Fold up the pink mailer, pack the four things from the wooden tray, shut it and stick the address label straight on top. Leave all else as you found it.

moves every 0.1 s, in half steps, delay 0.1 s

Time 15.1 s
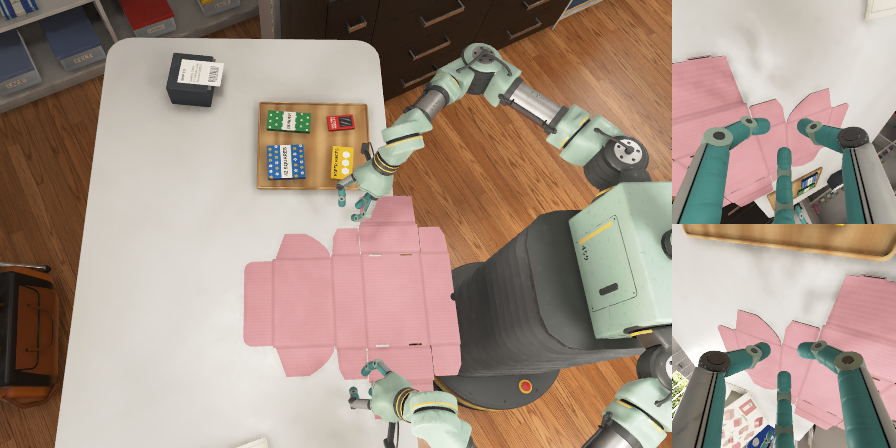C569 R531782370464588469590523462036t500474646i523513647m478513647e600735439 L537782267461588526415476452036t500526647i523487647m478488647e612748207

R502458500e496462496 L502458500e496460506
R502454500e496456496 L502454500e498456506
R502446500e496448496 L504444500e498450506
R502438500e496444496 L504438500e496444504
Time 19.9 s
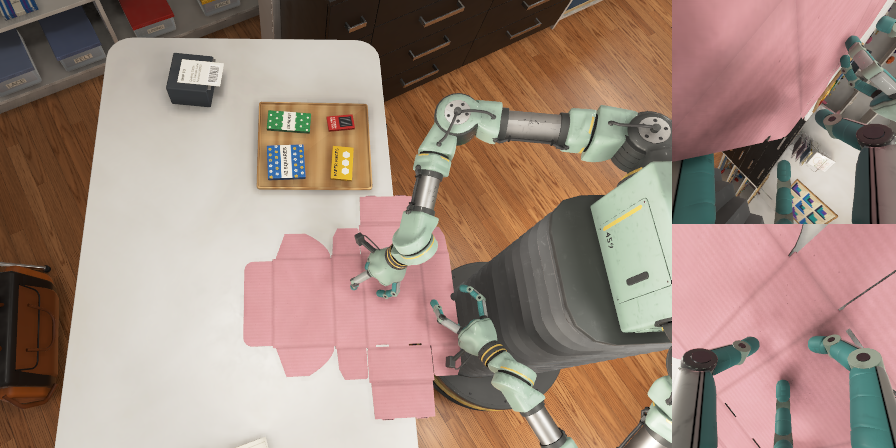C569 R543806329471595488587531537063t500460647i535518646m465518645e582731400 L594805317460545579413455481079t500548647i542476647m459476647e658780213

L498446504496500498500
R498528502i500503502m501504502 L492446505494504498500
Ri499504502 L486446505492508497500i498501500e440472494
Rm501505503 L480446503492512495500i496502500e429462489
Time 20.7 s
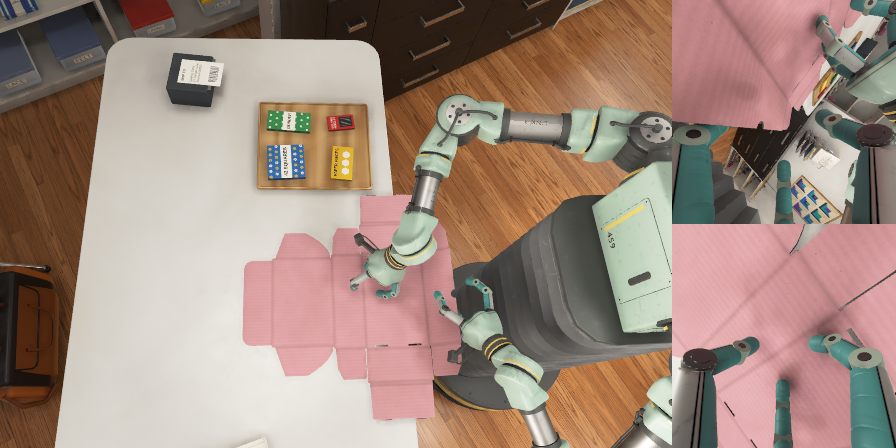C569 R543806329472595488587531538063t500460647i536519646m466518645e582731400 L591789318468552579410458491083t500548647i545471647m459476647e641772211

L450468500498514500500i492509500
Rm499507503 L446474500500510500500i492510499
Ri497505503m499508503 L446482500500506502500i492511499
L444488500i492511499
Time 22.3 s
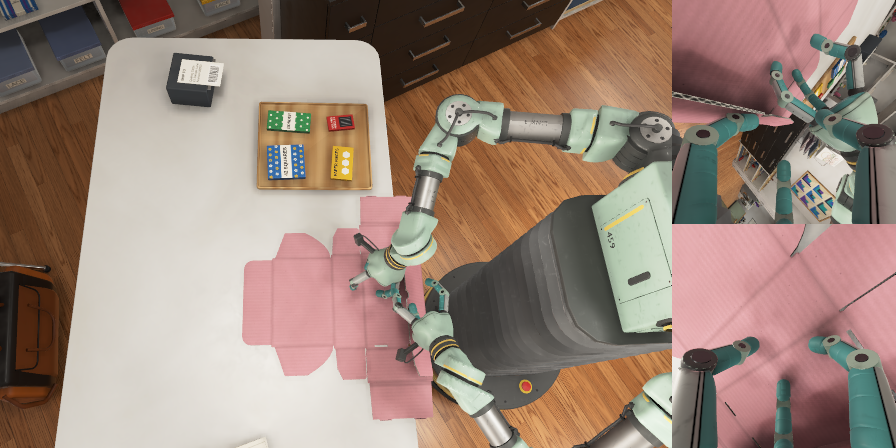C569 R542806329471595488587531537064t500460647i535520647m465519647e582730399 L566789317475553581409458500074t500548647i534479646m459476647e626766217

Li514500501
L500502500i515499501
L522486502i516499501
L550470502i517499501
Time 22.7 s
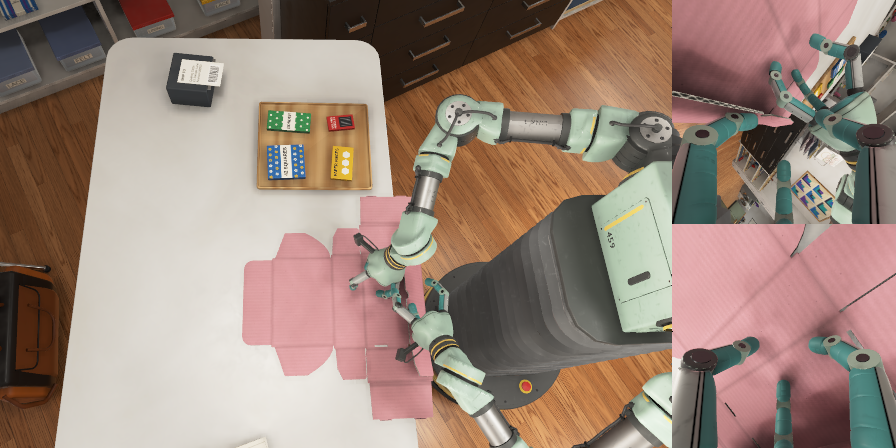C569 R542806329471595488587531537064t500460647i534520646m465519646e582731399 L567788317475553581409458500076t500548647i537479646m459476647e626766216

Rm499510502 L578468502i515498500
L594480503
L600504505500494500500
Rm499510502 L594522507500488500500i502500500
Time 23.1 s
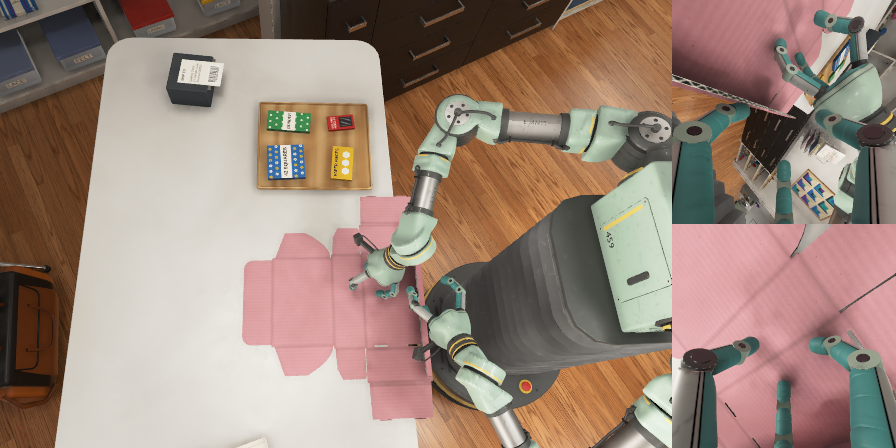C569 R542806329472595488587531537064t500460647i535521646m465520646e582730399 L579784317474553581410457499085t500548647i551477647m459476647e633767212

L566522507502488500500i496499500
L534512504i491499500
Li491499500
Li493500500
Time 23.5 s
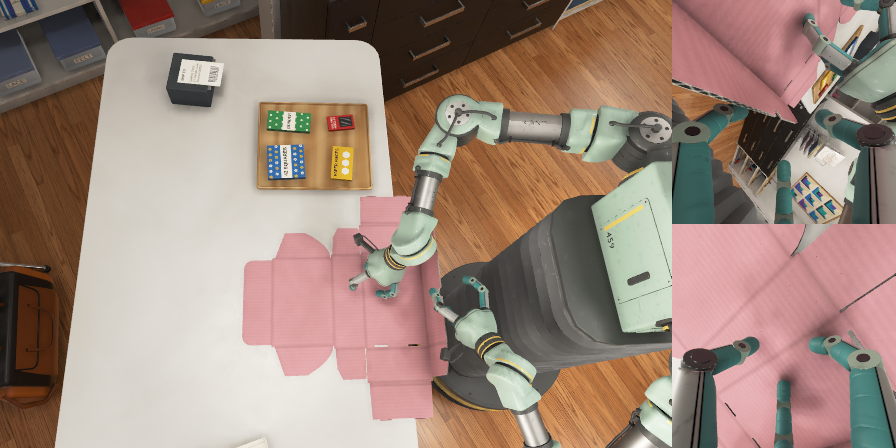C569 R542806329471595488587531537064t500460647i535520646m465520646e582730400 L589787318470553579410457494082t500548647i546476647m459476647e640771211

hold
hold
Ri498503502
Rm499511502 L500500500
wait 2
R504502504t500508500i492496501m507499501 L497450488500496496500e481472485
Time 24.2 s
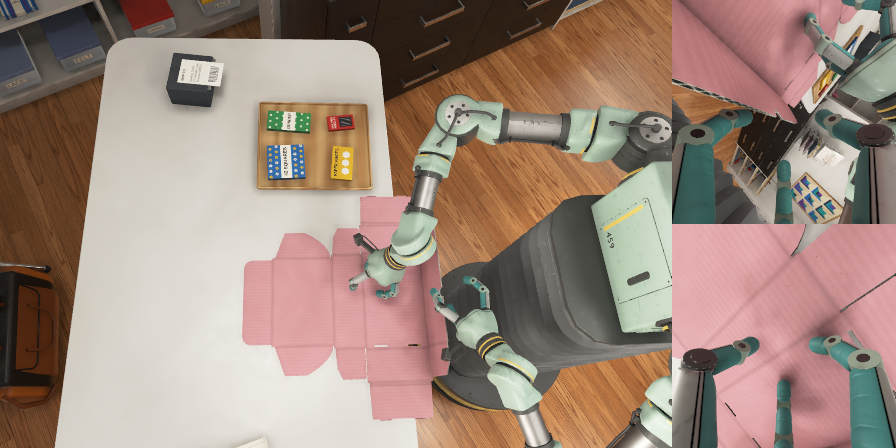C569 R542806329471595488587531537064t500460647i535521646m465520646e582730400 L589788318470553579410457494080t500548647i542476647m459476647e640771211

R504474506498506500500t500512500i490494500m510495500 L490408471505490488500
R510450523484524495500t500512500i489494500m511495500 L457404451514468467500
R519434541469544488500t500512500i489493499m511493499 L426438437526448446500
R535446565456566477500t500512500i489494500m511493500 L399476427535432428500
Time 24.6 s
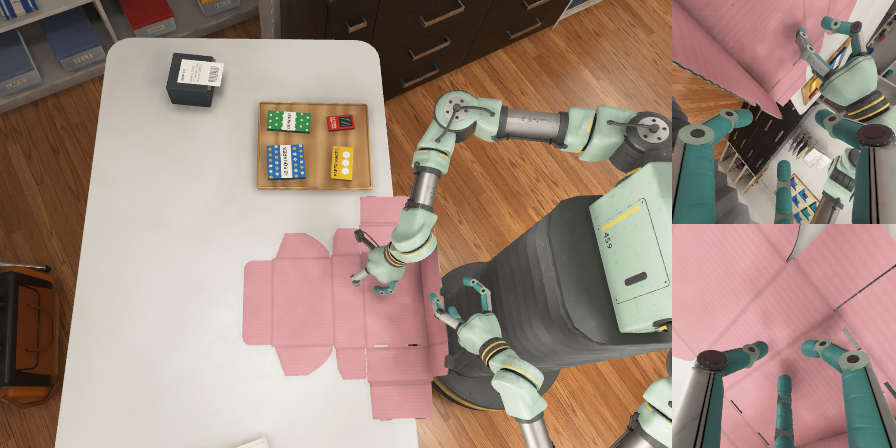C569 R543801332473595485592530526038t500474647i524514647m476514647e583728405 L583775311466552578406472478080t500548647i542476647m459476647e637765208

R544470579446580466500t500511500i489494500m510494500 L385496426542424423500
R546488588445588460500t500505500i495497500m504497500e573546626 L377508425548422421500
R544496591443590454500t500503500i496497500m505497500e584548620 L375514423552422424500
R542498589448588448500t500505498i493496497m507496497e588546609 L373516421553424426500
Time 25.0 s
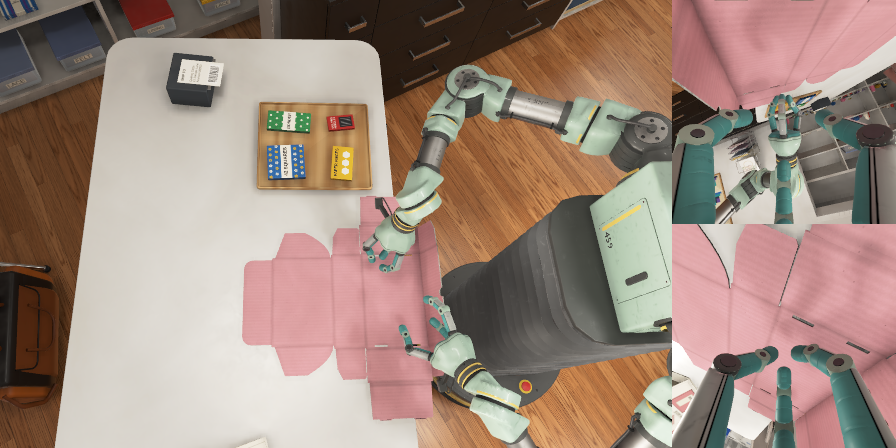C569 R550797345481592467596510473018t500484647i515509647m484509647e594735426 L563776298456550575424523439080t500548647i542476647m459476647e638769210

R544498589448586442500t500501500i498499500m503499500e593544599 L373516421557424426500
R546498588450584436500 L375516421561426428500
R548500590453582434500 L377516421563426428500
R553506594456578437500 L377514421567428431500
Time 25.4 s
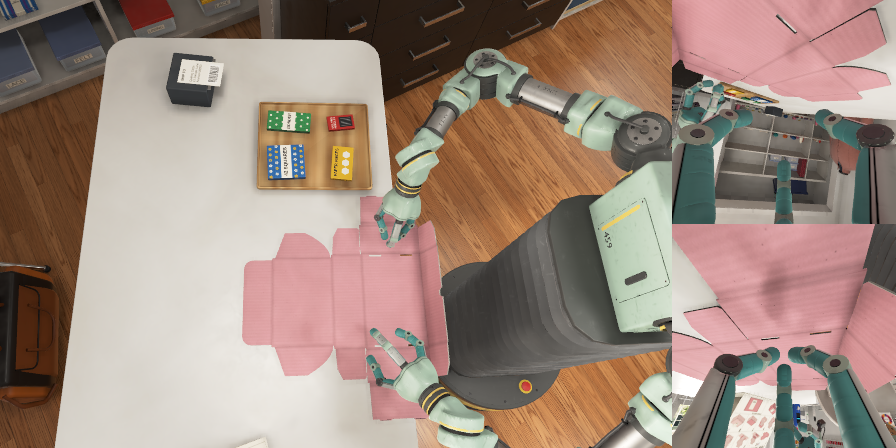C569 R558797359491585448568467435013t500485646i513507647m487508647e610741442 L541779285446546570473569433080t500548647i542476647m459476647e635774218

R565514597462572443500 L375518425569432435500
R581530596470556466500 L373534433564440442500
R590540587481538491500 L374554443553452454500
R570532559 L384572462534468470500
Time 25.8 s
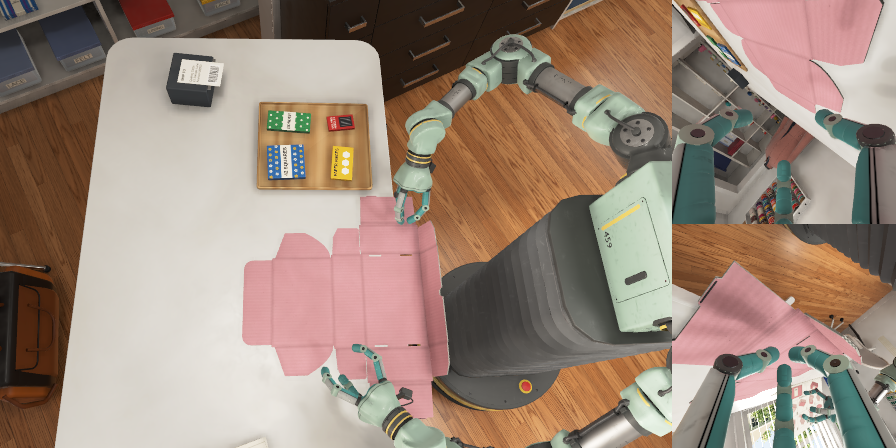C569 R569801374489576436531441426014t500485647i513507647m487508647e630742456 L519784273437542566521590462080t500548647i542476647m459476647e625775228

R540516529496508506500 L397586477517482485500
L422576490
R504500500 L454550497
L482520499
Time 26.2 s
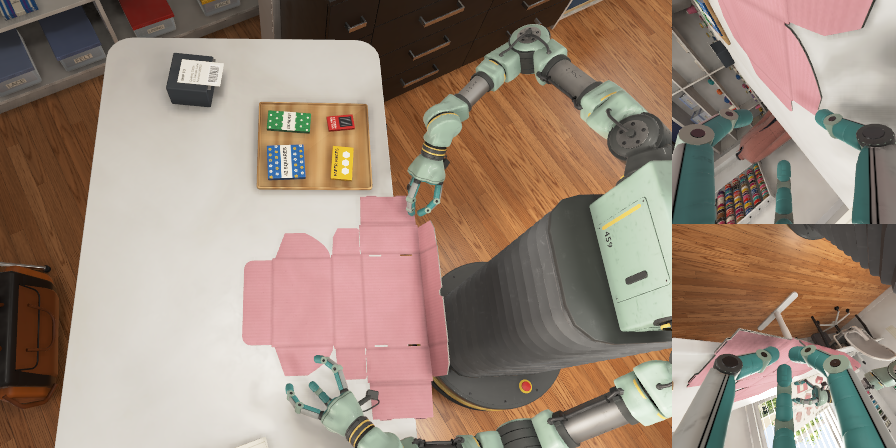C569 R574803378485574434530440426014t500485647i513507647m487508647e636741459 L505796270435541565530591472080t500548647i542476647m459476647e613770238

hold
hold
hold
hold
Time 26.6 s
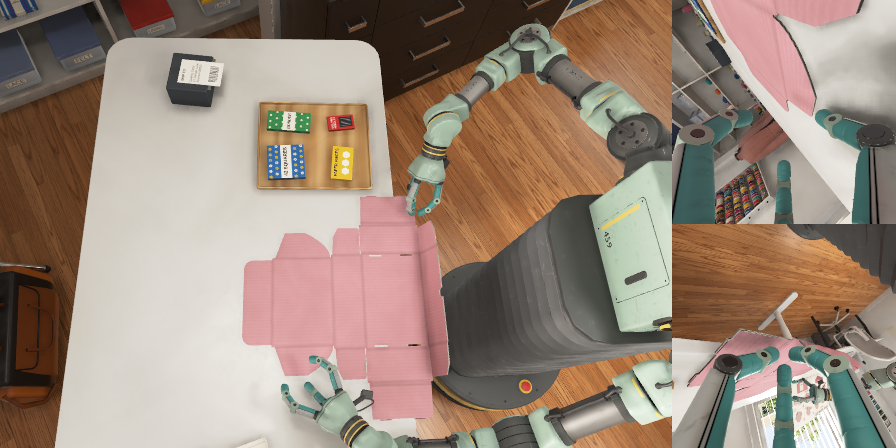C569 R574803378485574434530440426014t500485647i513507647m487508647e636741459 L504797270435541564529591471080t500548647i542476647m459476647e613770239

hold
R500500496 L502496498
R500500494
hold
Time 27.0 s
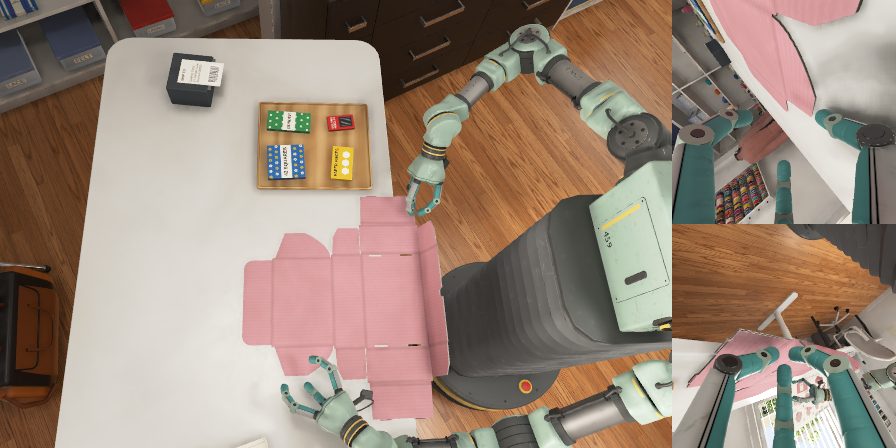C569 R574804378485574434530440426014t500485647i513507647m487508647e636741459 L504797270435541564529591471080t500548647i542476647m459476647e613770238

hold
L504496498
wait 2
R500506500 Lt500496500i497502500m503502500
R500514502 L502496500t500493499i491505499m509505499
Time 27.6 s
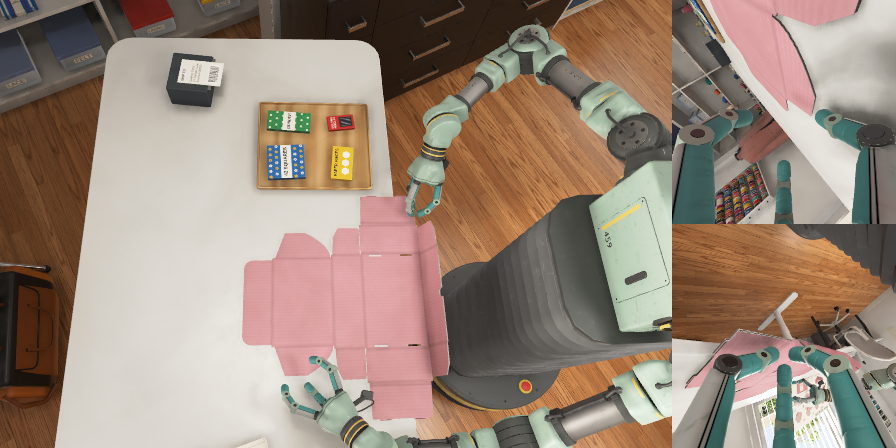C569 R574804378485574434530440426014t500485647i513507647m487508647e636741459 L504797270435541564529591471078t500547647i541476647m459476647e613770238

R500520502 Lt500497500i497502500m503502500
R502520502 L502496502t500492498i490506498m510506498
R502518498 Lt500501500i502499500m498499500
R502518498 L498496506
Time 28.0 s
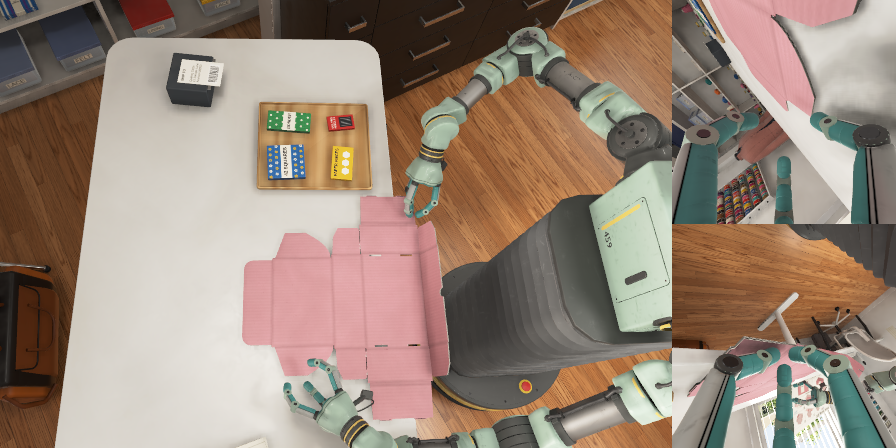C569 R574807378485574434530440426013t500487646i513507647m487508647e636743458 L504797270435541564529591471061t500540646i533481646m467481646e613770238

L474498526t500504501i505497501m495497501
Rt500497501 L452498551500502504500
L452492559497508516500
R502498500 L470484550494516534500
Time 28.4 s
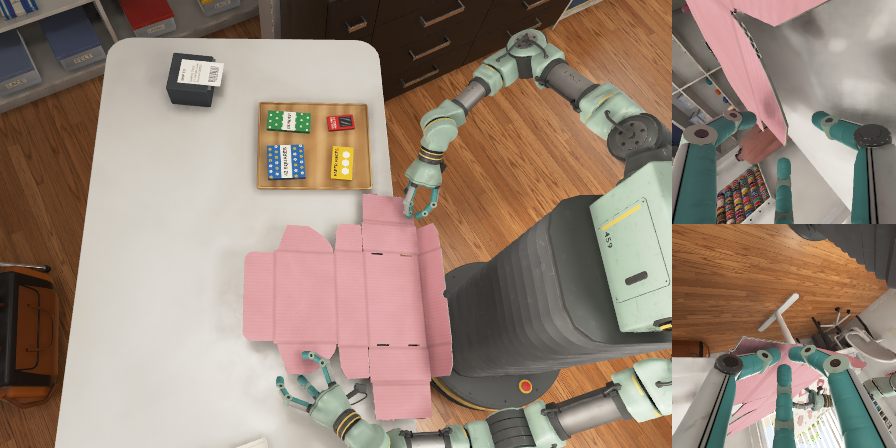C569 R574809378485574434530440426013t500487646i513507647m487508647e636744458 L498797276435539565526592471071t500544646i538478646m462478646e606765245

R504484498t500496502 L500476528490522549500
R498466494500498504500 L521472512490524557500
R476452468499484516500t500495502 L524478500493518546500
R448452436496470532500t500497501
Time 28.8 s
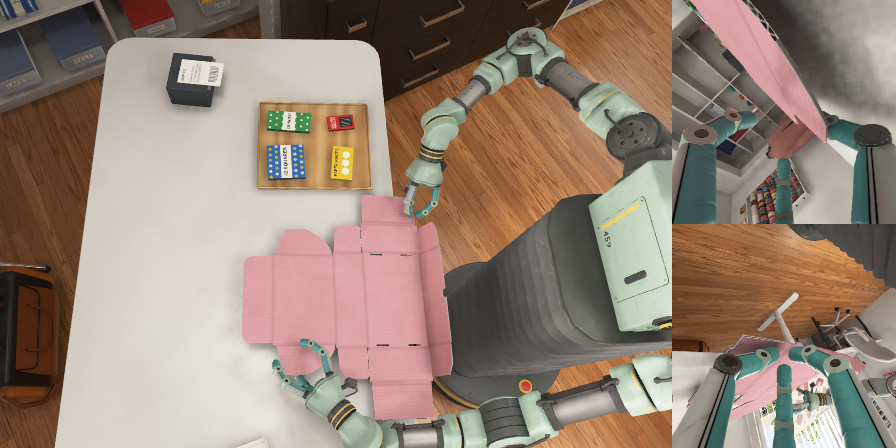C569 R573805377485574434533441426015t500483647i513507647m487508647e635743458 L499793280435525571496593464071t500544647i538478647m462478646e607767247

R427466400495456546500t500501500
R420482380494454550500t500502499
R442494361495460544500t500502499
R471502350496470534500
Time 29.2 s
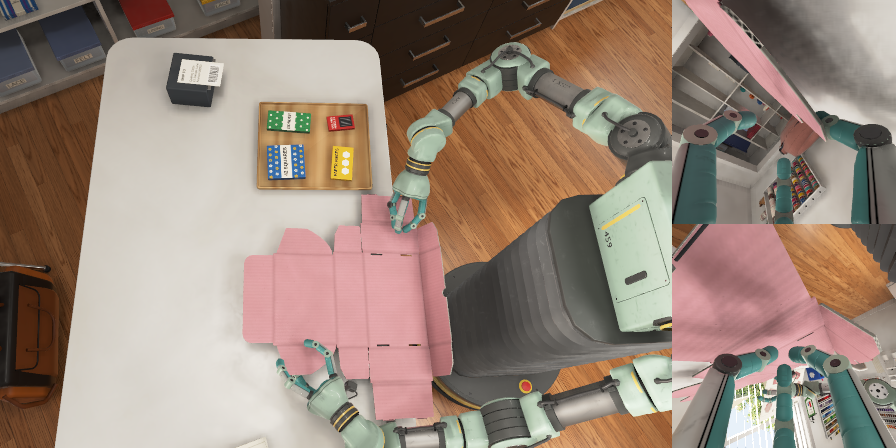C569 R560801359484567428564451440014t500484647i513507647m487508647e623750448 L499793280435522572492593464071t500544647i538478647m462478646e607767247

R495516349498480526500e436550415
R504528364499486520500
R505534406 L506494498
R503532452500496506500
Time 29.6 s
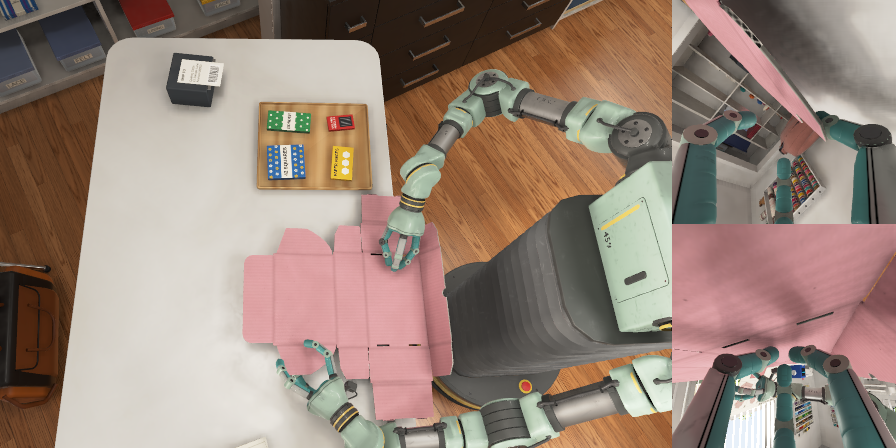C569 R559805337483564425575459448014t500485646i513507647m487508647e614758435 L499792280435522572492593464071t500544647i538478647m462478646e607767247

R503530484
R504530498
Rt500496502 Lt500499500
R508522499t500495503
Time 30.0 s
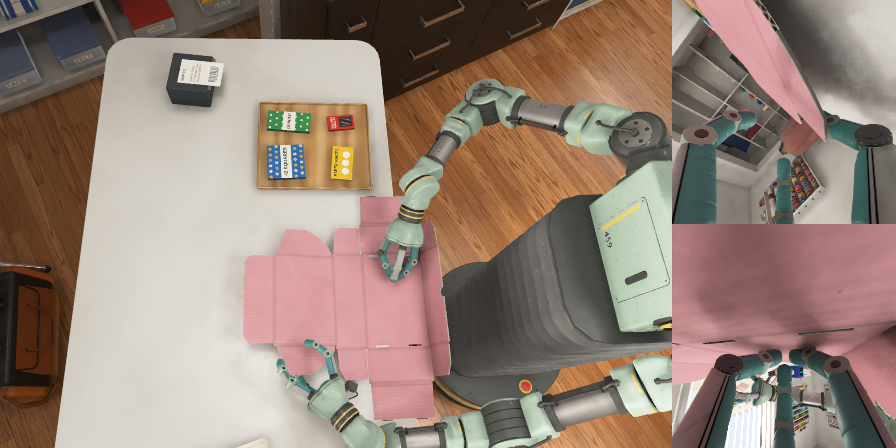C569 R559808335482564425576461449010t500490644i510510646m487508647e614760433 L499792280435522572492593464072t500545647i538478647m462478646e607767247

Rt500493504i504497501 Lt500498500
Rt500491505
Rt500490505i505496501
Rt500489506 Lt500498500
Rt500488506i506496501 L516492499497506514500t500499500i493504500m507504500
Rt500486506i507495501 L540484499491518537500t500499500i490506500m510506500
Rt500485507 L570480503488534555500t500499500i490506500m510506500
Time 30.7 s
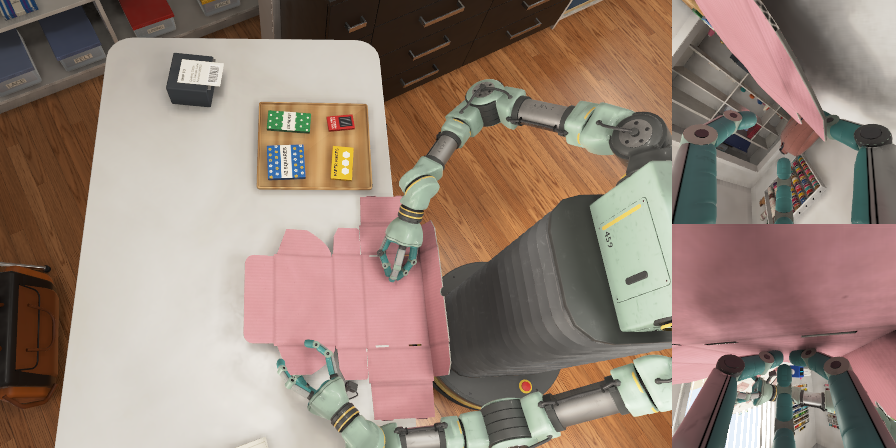C569 R558808335482563425576461449010t500490644i510510646m487508647e614760433 L500792280435521573488592463067t500545647i535480647m465480647e608768246

Rt500484507i508494502 L591478513488548559500t500495499i498501499m502501499
Rt500483507 L605488524485558547500t500486497i490506496m510505496
Rt500482507i509494502 L608502532480564527500t500476494i480512490m520512490
Rt500482507 L607510542471566516500t500472491i474515486m526515486
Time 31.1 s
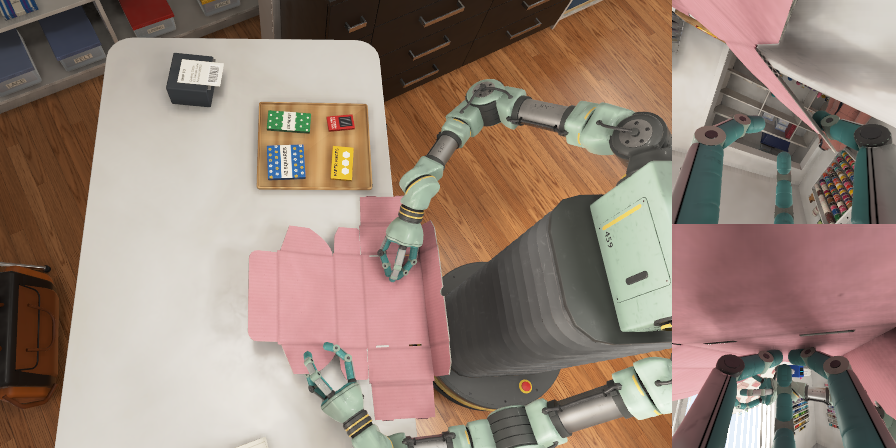C569 R559807335482563425576461449010t500489645i510508646m487508647e614760433 L515789283452510587452580464047t500539646i524486644m476486644e612770241

Rt500481507i510495502 L603510548463566515500t500480493i482510490m518510490
Rt500480507 L597506547460564527500t500480493i486508494m514508494
Rt500479507i511495502 L589500543463558541500t500510507i519488511m481489511e501490480
Rt500479507 L582496530470550558500t500516509i520487511m480487511e518506477
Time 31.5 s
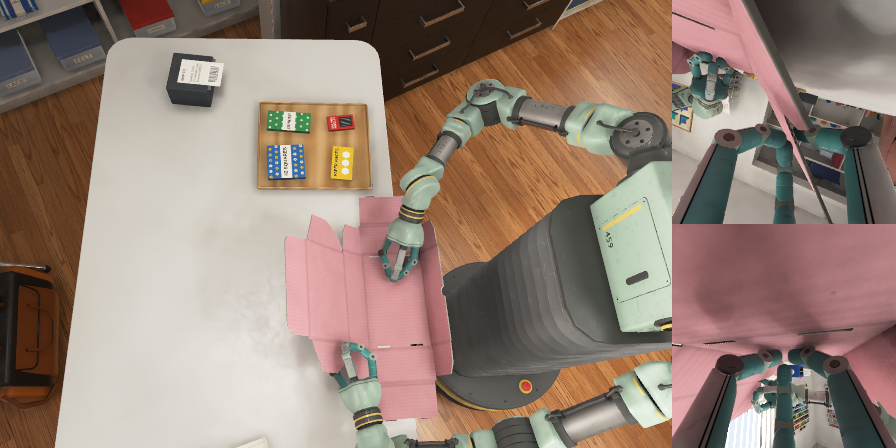C569 R559807335482563425576460449010t500489645i511508646m487508647e614760433 L532791291483525595431566470003t500516639i506499636m494498636e612767236

Rt500478508 L579496520477544571500t500517507
Ri512496503 L576498507482534579500t500508502i508495503
Rt500478508 L576502501488526583500t500499499
Rt500478507i512496503 L576510497490520587500t500494498
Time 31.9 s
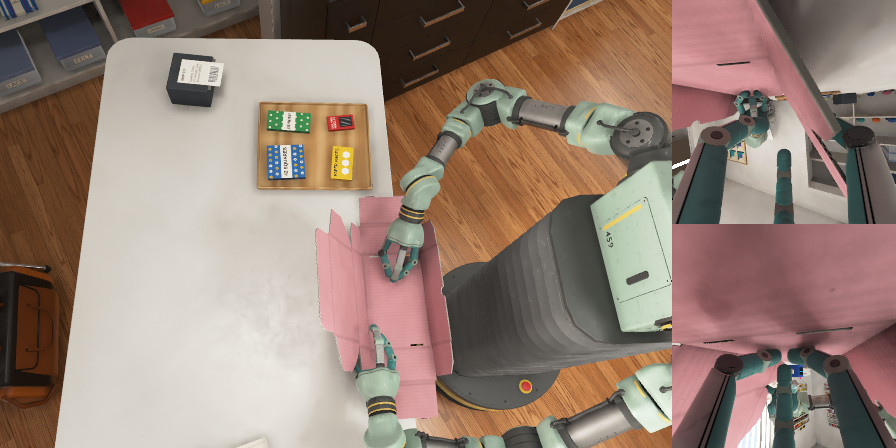C569 R559807335482563425576460449011t500488645i511507646m487508647e614760433 L545791294494535594406529483050t500541650i525486646m475486646e620771230

Rt500477507i513496503 L577518493488516587500t500489496
L563520494489512573500t500488496
Ri513497503 L538514495493506546500t500487496
Ri514497503 Lt500488496
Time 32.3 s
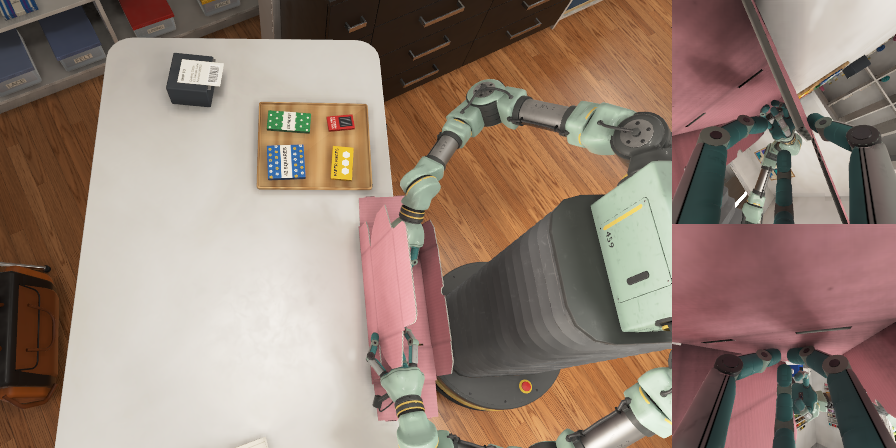C569 R559807335482563425576460449011t500487645i511506646m487508647e614760433 L556794293486537592402482492047t500536647i526485647m474485646e634778224

Ri514498503 Lt500488497
hold
Ri515498504 Lt500490498
Ri515498504 Lt500491498
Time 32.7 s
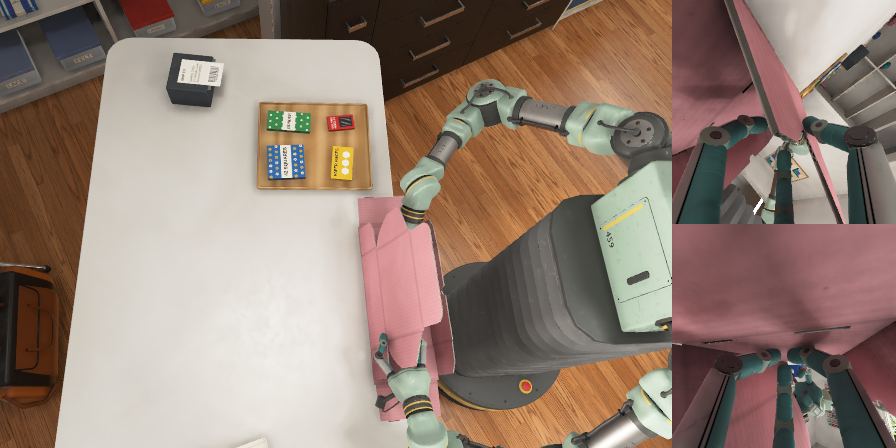C569 R559807334483563425576460449011t500488645i511506646m487508647e614760433 L557795293484536592403477493044t500531646i526485647m474485646e635778224

Rt500477507i515499504 L498498496500500500500t500496498i504497500m496498500
L494496496498502500500t500506499i511493500m489493501
Ri516499505 L486492495494506498500t500512499i513492500m487492500
L480492493490510497500t500512499m490494500
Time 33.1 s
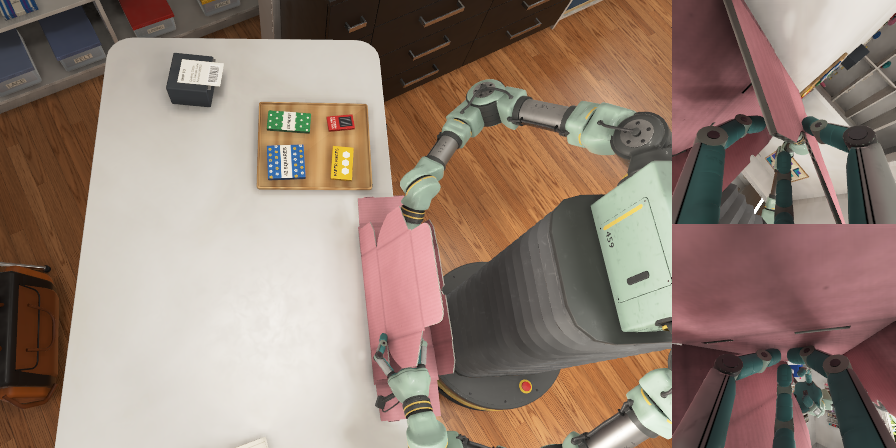C569 R559807334483563425576460449011t500487645i511506646m487508647e613760433 L557794293485537592403477494057t500536646i532481647m468481647e634777224

Rt500477507i517500505 L477496490488514497500t500509499
L477500490486514499500
L479504490484514499500t500502500
Ri518501505 L484508495482510501500t500499500
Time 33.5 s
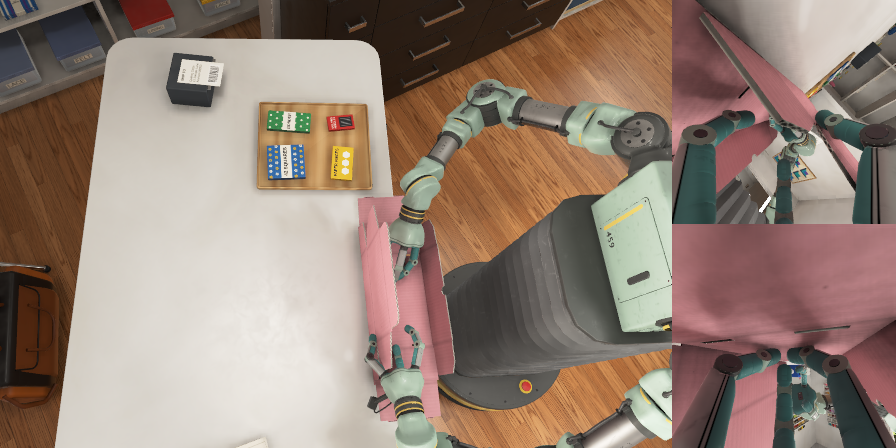C569 R559807334483563425576460449011t500487645i511506646m487508647e613760433 L554794292492543590403478502077t500549645i539477647m461477647e626772224

L490510497482506501500t500498501
Rt500477507i518502505 L496510500486502501500t500497501
Ri519502505 Lt500497501
Lt500496500
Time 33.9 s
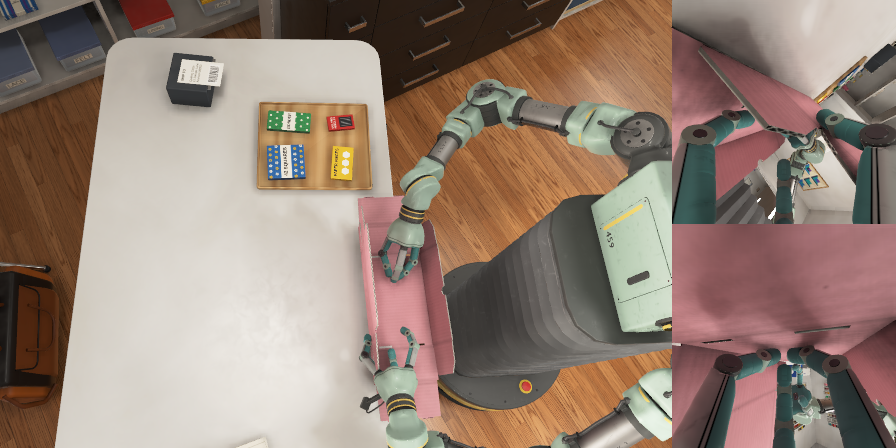C569 R559807334483563425576460449011t500487645i511506646m487508647e613760433 L552796291496551586403478508077t500549646i539477647m461477647e623769223

hold
Ri520503506 Lt500496500
hold
L500504502t500496500
L502514502
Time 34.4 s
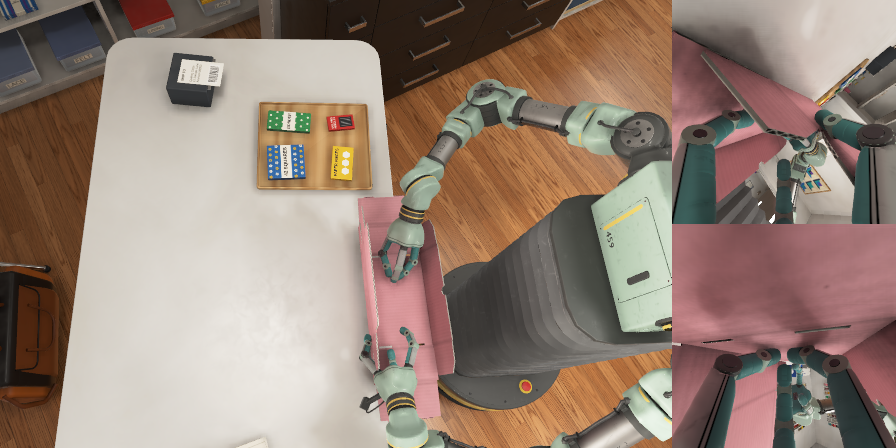C569 R559807334483563425576460449012t500487645i512506646m487508647e613760433 L552796291495552586403478508076t500547647i539477647m461477647e623769223

Ri521504506 L502524502t500496500
L502530500e501514514
R504516500 L500526500
R506496500502500498500i521505506 Li502500500
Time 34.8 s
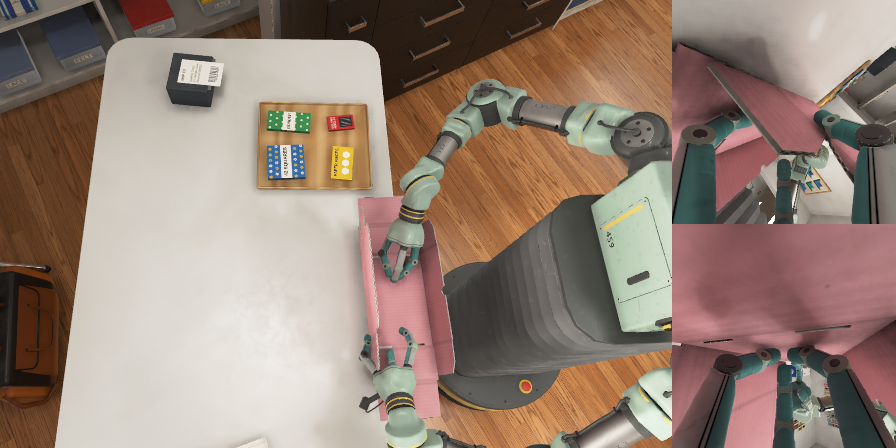C569 R559807334483563425576460449012t500487645i512506646m487508647e613760433 L552799291495551586403478508073t500546647i536477647m461477647e623770225

R507482519500494498500 Li506499500
R504474562496486498500 Li509499501
R500476584494482500500t500488503i513503502 Li512499501
R501482572t500497500i506500500 Li514498501
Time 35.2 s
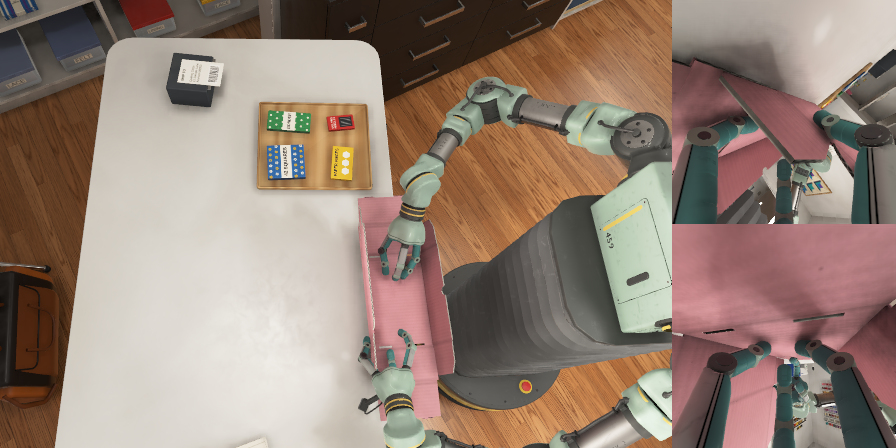C569 R560804339487563424578459453034t500469651i527511651m487508647e615757437 L552800290496552585403479508070t500546647i531477646m461477647e623770225

Rt500507498i499498499 Li515498501
R503492512t500515496i487497497 L506510504i516498501
Rt500515496i484497496 Li517499501
Rt500510497i487498496 L506510504504502502500i518499500
